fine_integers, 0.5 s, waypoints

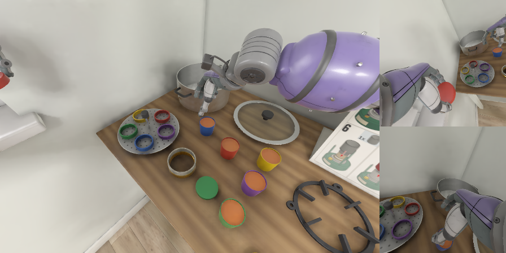R 545 -13 982, -3 35 -94, 100 9 0, 72, tips 15 3 125, 24 90 125, 6 90 125, -10 40 66. L 371 339 1151, 0 0 -100, -100 9 0, 52, tips 14 -14 124, 24 -81 125, 6 -81 125, -10 -43 56. Base. Head 3 47. Camera 178 3 1270, 68 3 -73, 5 -100 0
54461,-1256,98186,-19305,-21026,-3510,7154,1472,336,12450,2358,8982,12512,630,8997,12534,-1007,4020,6564,37073,33861,115147,-21234,23141,24,5164,1435,-1406,12424,2372,-8060,12518,628,-8080,12533,-982,-4307,5576,0,0,0,452,8250

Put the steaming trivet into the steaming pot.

52461,16350,98310,-19396,-24714,-16,7160,1480,344,12453,2356,9029,12509,627,9005,12536,-1005,4020,6574,37102,33918,115143,-21235,23148,4,3671,1726,-5088,11354,2146,-6165,12154,606,-6220,12033,-981,-4315,5579,-8,-4,-1,453,8251
